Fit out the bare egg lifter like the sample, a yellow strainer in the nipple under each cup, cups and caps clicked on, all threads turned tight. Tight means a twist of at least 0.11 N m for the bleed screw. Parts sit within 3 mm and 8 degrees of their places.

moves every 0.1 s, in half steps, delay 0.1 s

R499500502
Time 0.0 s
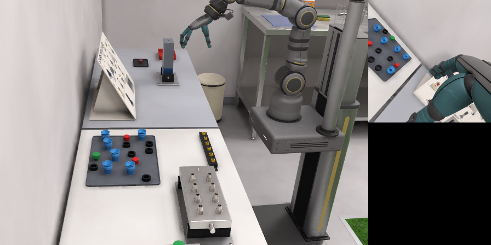C527 R519618634500600500402500482081t513490603i518589604m503590605e618591658

R499494502
R497480501e500482500
R497462501e498464499
R497444501e498448499
R499436502e498444499
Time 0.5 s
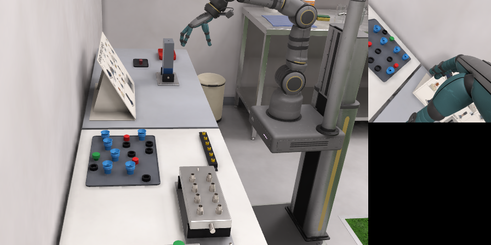C527 R519615634500600500402500482081t513490603i518589604m503590605e618589658

R500438500e498444499
R498446499e500446500
R497460501e502446501
hold
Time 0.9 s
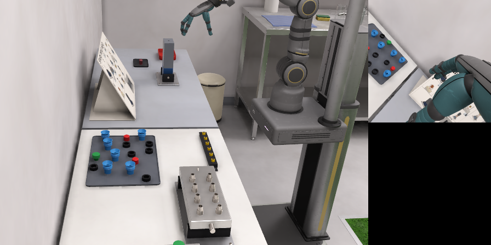C527 R519605634500600500402500482081t513490603i518589604m503590605e618579658

R499490502
hold
hold
hold
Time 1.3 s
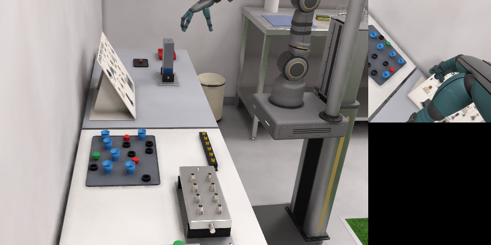C527 R519602634500600500402500482081t513490603i518589604m503590605e618575658

B500501500
B500507499
B501516499
B501527498
B502537497
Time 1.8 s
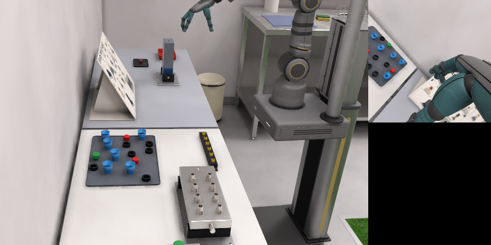C527 R520602631500600500402500482081t513490603i518589604m503590605e619575655

B502547496
B502555496
B502561495
B503566494
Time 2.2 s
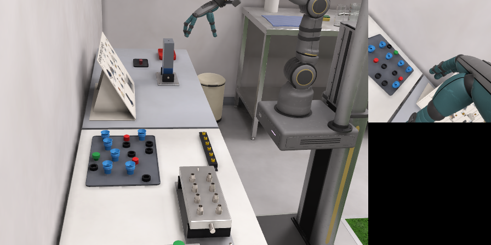C527 R522602612500600500401500483081t513490603i518589604m503590605e621575638

B503570494
B503572494
B503572494
B503571494
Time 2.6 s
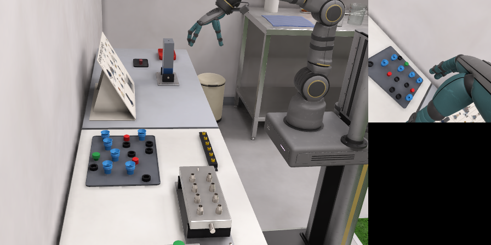C527 R525602585500600500401500485081t513490603i518589604m503590605e625575610

B503568495
B503563495
B503557495
B502550496
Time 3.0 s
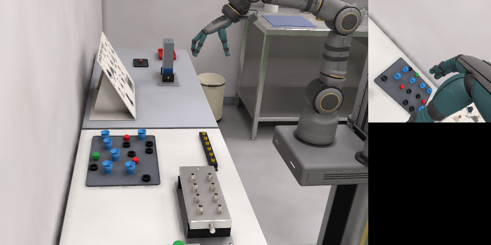C527 R527602560500600500401500487081t513490603i518589604m503590605e627575582

B502541497
B501531497
B501521498
B500511499
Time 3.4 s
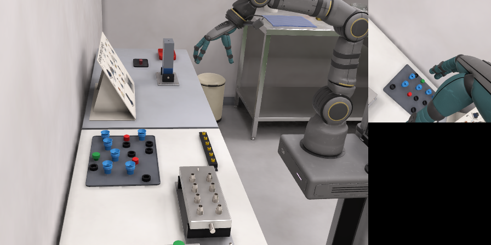C527 R529602545500600500401500488081t513490603i518589604m503590605e629575565

hold
hold
hold
hold
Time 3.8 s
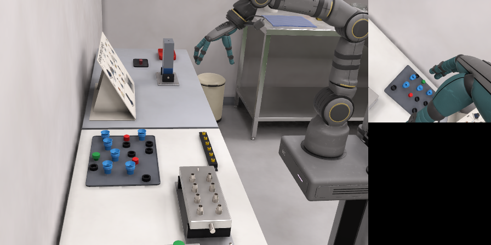C527 R529602544500600500401500488081t513490603i518589604m503590605e629575562

hold
hold
hold
hold
Ri501500500
Rm501500500
Ri502500500m502500500
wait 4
R503520511500498500500t500501500i500497501m500499500
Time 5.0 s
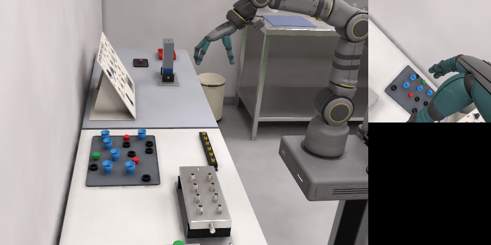C527 R529602544500600500401500488081t513490603i520589604m505590605e629575562

R507544525500496500500t500506501i500491501m500493500
R511580537500490500500t500511501i500486501m500488500
R513606544500484500500t500515501i500488500m500488500
R513628546500478500500t500513500i500490500m500488500
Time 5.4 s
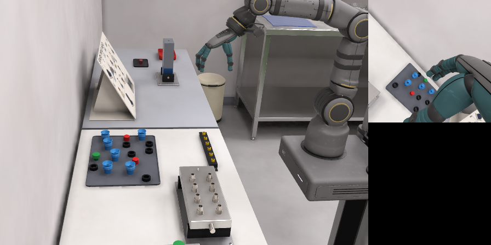C527 R530610547500600500401500484069t513497604i520577606m505581605e632575562

R513634546500476500500t500512500i500489500m500488500
R513638546500476500500t500512500i500489500m500488500
R513636544500478500500t500513500i500489500m500488500
R513638544500478500500t500511500i500495500m500488500
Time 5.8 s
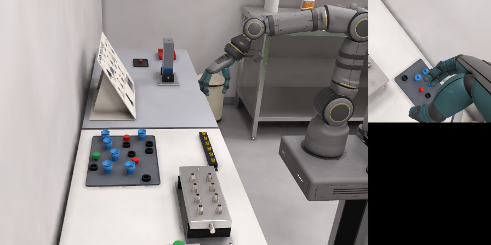C527 R532632555500600500404500471041t513512605i520565606m505567605e634575564

R514638542500478500500t500505500i500494500m500495500
R514638542500478500500t500503500i500495500m500495500
R512638542500478500500t500503499i500497499m500498499
R512638542502476501500t501515496i499492498m500491497
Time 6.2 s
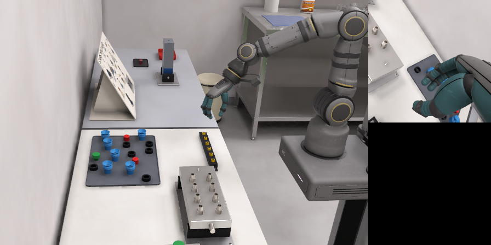C527 R535655562500600499408500460025t513520605i520558606m505558605e629575565

R510640541502476501500t500503499i500498499m500498499
R510640541502476501500t501510498i500494499m500495499
R509636538500478500500t499494502i501503501m500504502
R509618532500482500500
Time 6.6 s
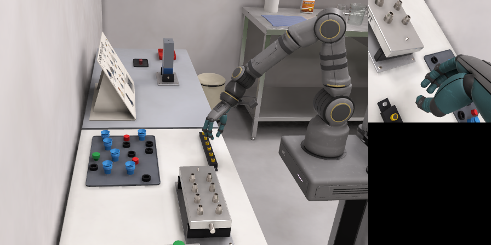C527 R537678568501600500415500448011t513529603i520552604m505553604e613577564

R507594523500486500500
R504558514m500501500
hold
hold
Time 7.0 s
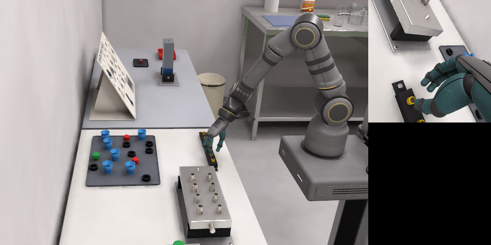C527 R538693572501600500419500442021t512523605i520556605m505557605e597583565

hold
hold
R499512502
R499526504
R499536504
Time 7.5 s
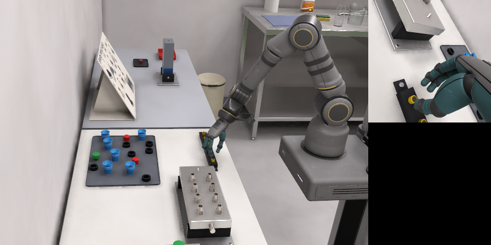C527 R538694572501600500419500442021t512523605i520556605m505556605e596583565

R499538504t500504500i500498500m500498500
R499530502t500506500i500495500m500495500
R499522502
R500512500t500505500i500495500m500495500
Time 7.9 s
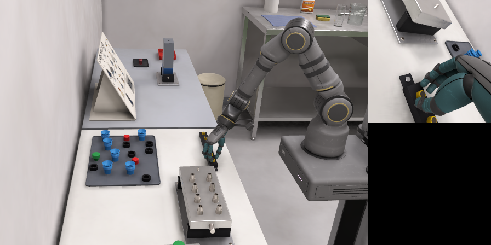C527 R538700572501600500419500442015t512526605i520553605m505554605e591587566

Rt500505500i500495500m500495500
Rt500505500i500495500m500495500
Rt501506500i500495500m500495500
Rt501501500i500494500m500501500
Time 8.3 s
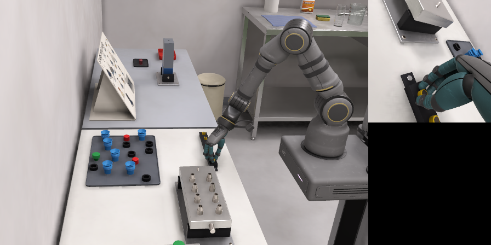C527 R538701572501600500419500442007t512529605i521548606m505549606e590587567

Rt501507498i499498499m500498499
Rt502513495i498496498m500495497
Rt502517493i498495497m500492496
R497496501t502516494
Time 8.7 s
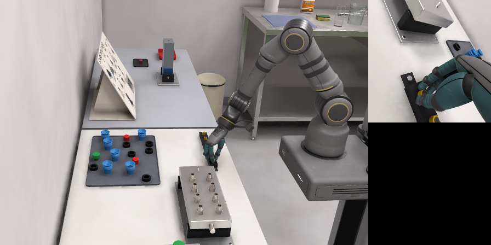C527 R538701572501600500419500442005t512530605i520547606m506549605e590587567

R498486499m499493497
R498468499499498502500
R499450496499496502500
R496430480500490500500
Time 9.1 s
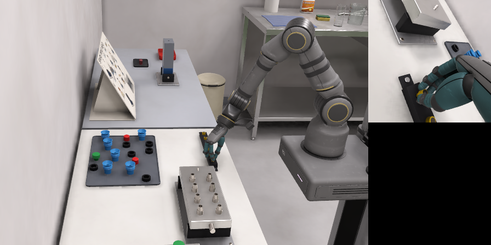C527 R538698572500600500419500441004t512531604i520547605m505549605e592586566

R492412453500482500500
R486408424500474500500
R483414402500472500500
R481428387500470500500
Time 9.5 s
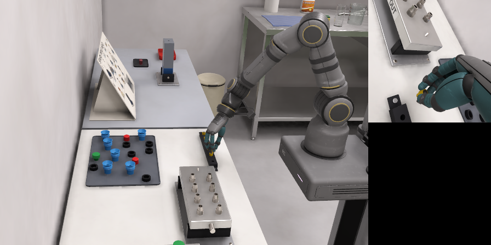C527 R537685564500600500426500433004t512532604i520547605m505549605e601581564

R478440378500470500500
R479452369500470500500
R477460367500470500500
R476468364498470499500
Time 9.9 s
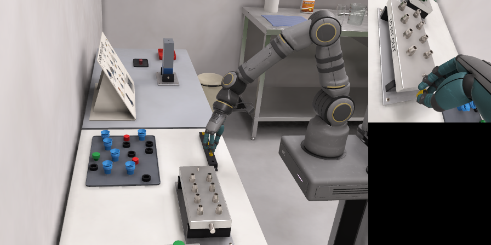C527 R533675544500600500438500422004t512532604i520547605m505549605e607578561

R477476362498468499500
R477482362498468499500t501513495
R477488362500470500500
R477492362500470500500
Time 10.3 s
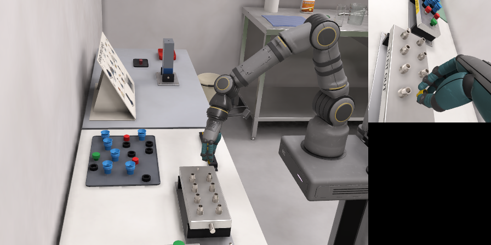C527 R529671522500600500453500412004t512532604i520547605m505549605e604580556

R477496361498470499500
R477502361497470501500
R477508362497470501500
R481514376499474502500
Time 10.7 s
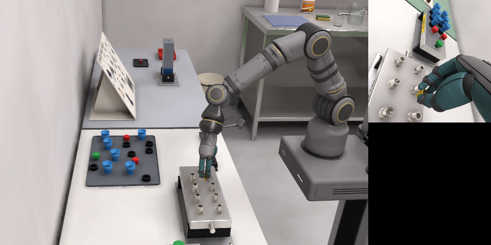C527 R526670499501600500469501405004t512532604i520547605m505549605e596585548

R484520398499478502500e460550447
R489520429e473538460
R493514462497492501500e485524476
hold
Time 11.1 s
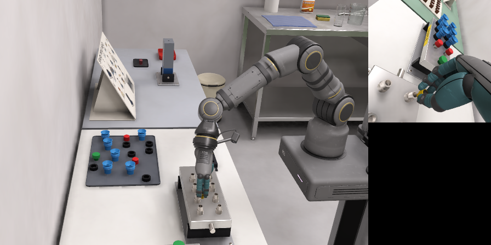C527 R523674482500600501480501402004t512532604i520547605m505549605e590593539

hold
hold
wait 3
R499496504
hold
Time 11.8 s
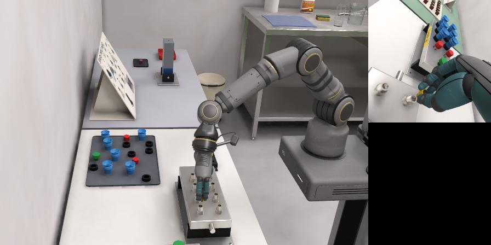C527 R523674481500600500481500402004t512532604i520547605m505549605e589594538

hold
R499498504
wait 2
R497508501t501512496i498493497m500492496
R496518501
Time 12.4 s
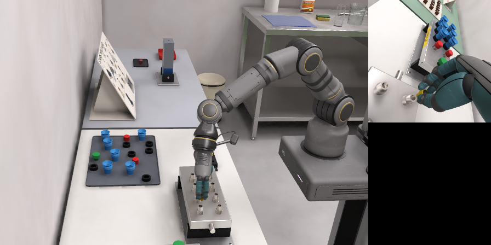C527 R523674482500600500481500402004t512532604i520547605m505549605e589594539

R496522501
R498520499
R500518500
R501516503
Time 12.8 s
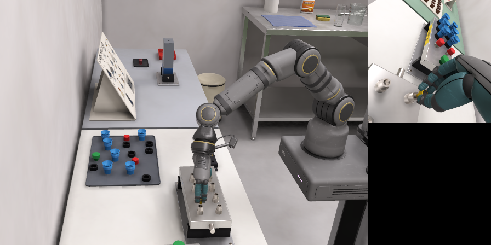C527 R522677481500600500481500402004t512531605i520546605m505549605e588595538

R499512502
hold
hold
Rt502513495i499495498
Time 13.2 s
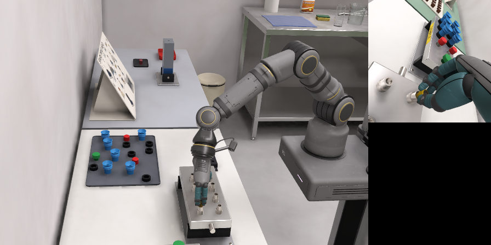C527 R522679481500600499481499402004t511531605i520546605m505549605e587596538

hold
hold
R501504504
R501508504
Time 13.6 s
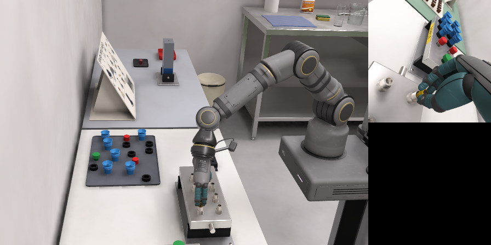C527 R522679481500600499481499402004t512531604i520546605m505549605e587596538

R501512504
R501516504
R501520504
R499522504
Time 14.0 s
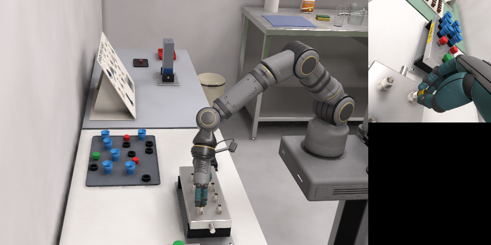C527 R522680481500600499481499402004t512531604i520546605m505549605e587596538

hold
hold
hold
R499510504t502510497i499496499m500495498
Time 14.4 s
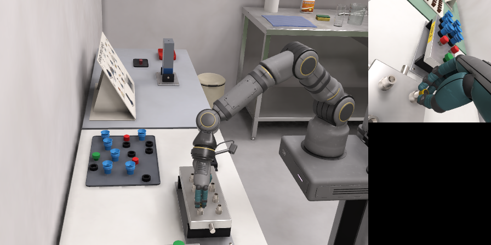C527 R522681481499600499481499402004t512531604i520546605m505548604e586597538

R499504504t501504499i500499500m500498500
R499502504t500499500i500501500m500501500
R499500502t500499500i500501500m500501500
Rt500498500i500502500m500502500
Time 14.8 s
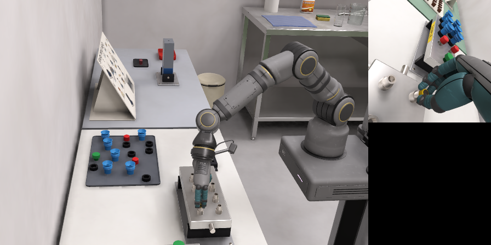C527 R522681481500600499481499402007t512529604i521548605m506550604e586597538

R499498502t500498500i500502500m500502500
R499496504t500494500i500506500m500506501
R499492502i500508500m500507501
R499478502t501496500i499506500m500505501
R499464502m500501500
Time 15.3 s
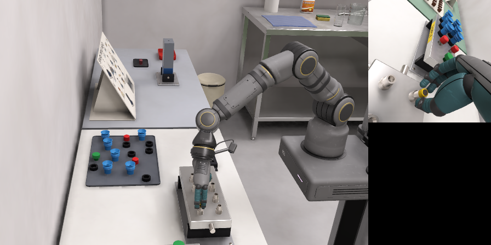C527 R522680481500600500481500402018t512524604i521554605m506556605e586597538

R499456502
R499458502
R499472502
R499484502
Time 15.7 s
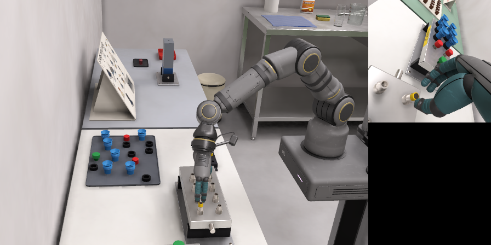C527 R522674482500600500481500402020t512523604i520556605m506556605e588594539

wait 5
R500500500
hold
hold
R501498504502502501500
R500492515504504501500
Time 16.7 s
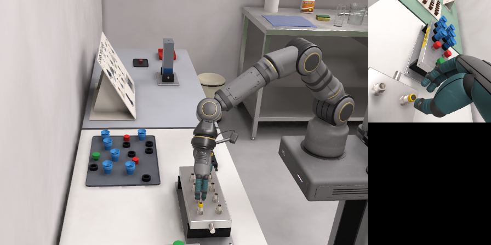C527 R522673481500600500481500402020t512523604i520556605m506556605e589594539

R500482534511512504500
R500466559518520508500e538462518
R502448585525530512500e557448533
R504432606526538519500e573438546
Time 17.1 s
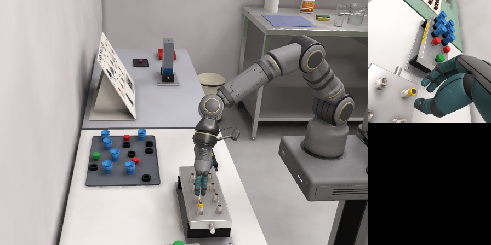C527 R522670486498600505476504403020t512523604i520556605m506556605e592591540

R507420622526544525500e589436558
R513412630521546532500e603438566
R517410629516546535500e609446573
R524414621507542536500
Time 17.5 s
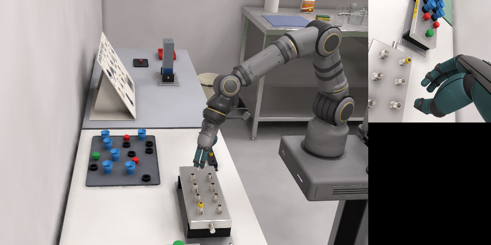C527 R523659504489597520453513413020t512523604i520556605m506556605e605581548

R525424605501536536500
R528436584496528532500
R526450565493520527500
R520466544494512519500
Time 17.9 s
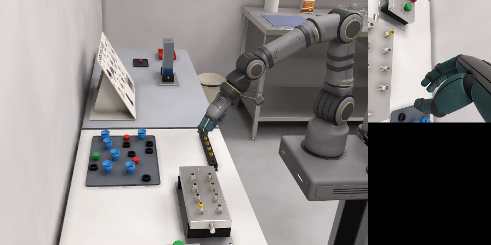C527 R527645522474593526434503425020t512523604i520556605m506556605e622575561

R512480527496506511500
hold
hold
hold
